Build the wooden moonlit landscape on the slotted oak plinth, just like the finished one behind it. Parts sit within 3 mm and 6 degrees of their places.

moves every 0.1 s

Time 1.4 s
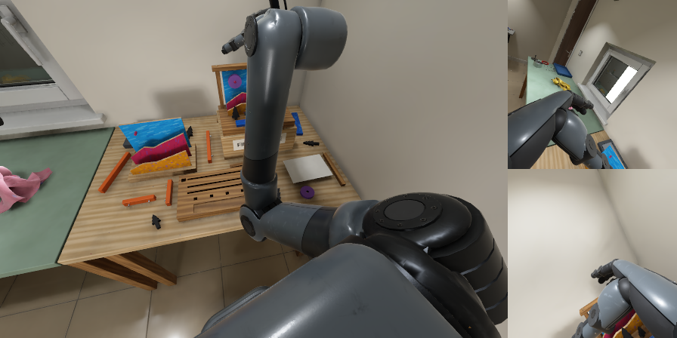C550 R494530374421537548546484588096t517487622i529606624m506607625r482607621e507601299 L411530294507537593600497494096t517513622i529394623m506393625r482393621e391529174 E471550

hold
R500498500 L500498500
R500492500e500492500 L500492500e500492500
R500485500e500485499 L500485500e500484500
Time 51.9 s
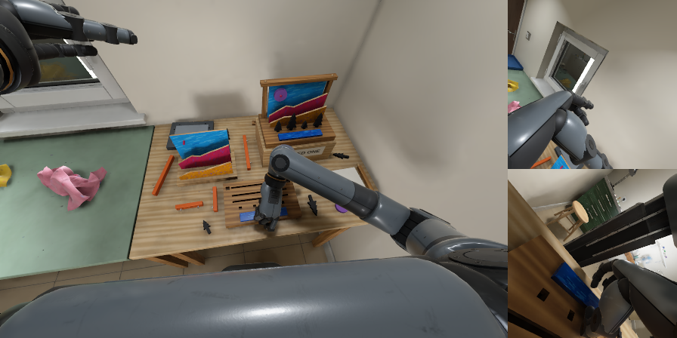C557 R509652301461592497503498400020t517521607i526571609m506544571r487540563e593604276 L445528328544537582588497454080t517513622i529394624m506438610r485430617e377526226 E496557

Lm500529461r503544450
hold
Lm500503491
Lm500501494r500501494
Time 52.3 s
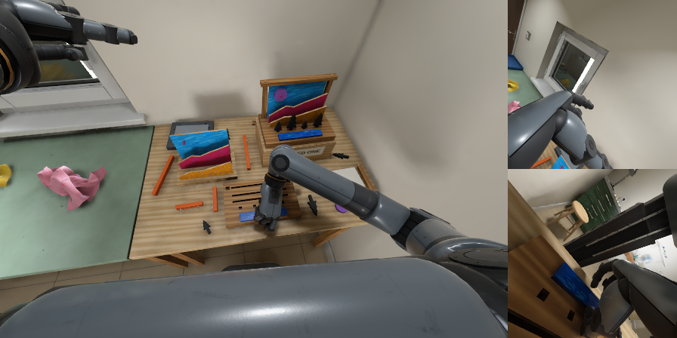C557 R509652301461592497503498400020t517521607i526571609m506544571r487540563e593604276 L445528328544537582588497454071t517513622i529395624m506456578r487461571e377526226 E496557

Lr500499495
L501502500499500499500
Rt500501500 L502506501498500495500
L503512502496500490500
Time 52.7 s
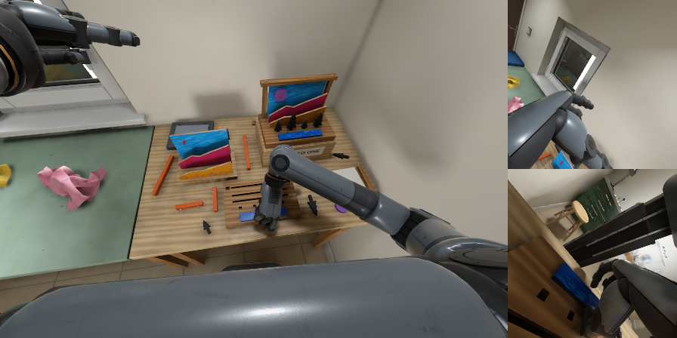C557 R509652301461592497503498400020t517521607i526571609m506544571r487540563e593604276 L446529328545537581588493454071t517513622i529395624m506456575r487460567e377526226 E496557

L504518503494500485500
L506524504492499480500
L507529504489498475500
L508533503487497470500e498507503
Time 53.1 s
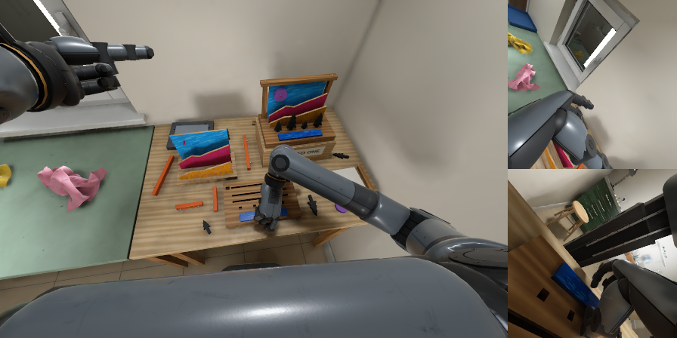C557 R509652301461592497503498400020t517521607i526571609m506544571r487540563e593604276 L449541330556530577580456459071t517513622i529395624m506456575r487460567e377526227 E496557

L508537501484494465500e497509502
L508539500482491462500e499507503
L508540499480487459500e498508503
L508540499478484457500e498507503
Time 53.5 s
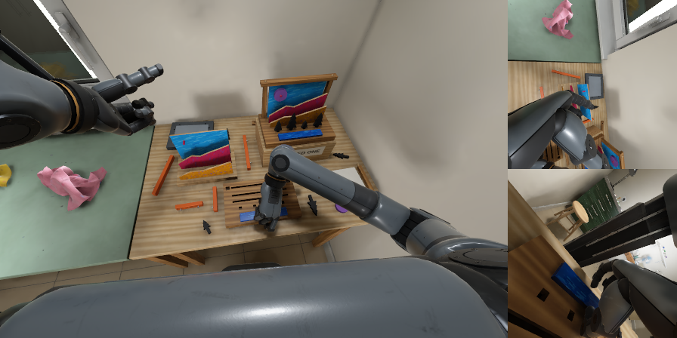C557 R509652301461592497503498400020t517521607i526571609m506544571r487540563e593604276 L453557330557517580542410488071t517513622i529395624m506456575r487460567e376530228 E496557

L507541498475480455500e498507503
Rt500501501 L504541496473476455500e498508501
L502540496472473455500e499508501
L500540496471470457500e498508501
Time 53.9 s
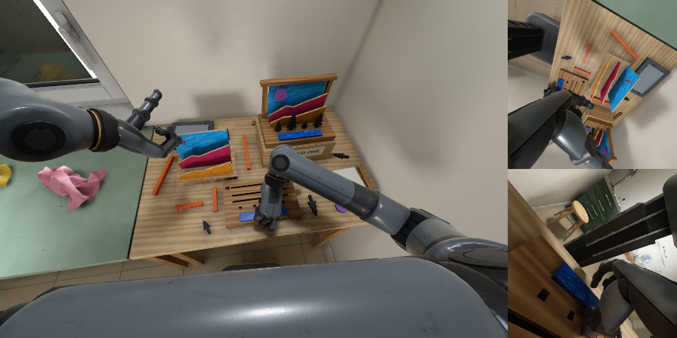C557 R509652301461592497503498400020t517522608i526571609m506544571r487540563e593604276 L454575330535519592471409530071t517513622i529395624m506456575r487460567e375533229 E496557

L499539495470469459500e498508501
Rt500501500 L497538495469468461500e498508501
L495537495470467464500e497508499
Rt500501499 L494537494471467466500e499508500
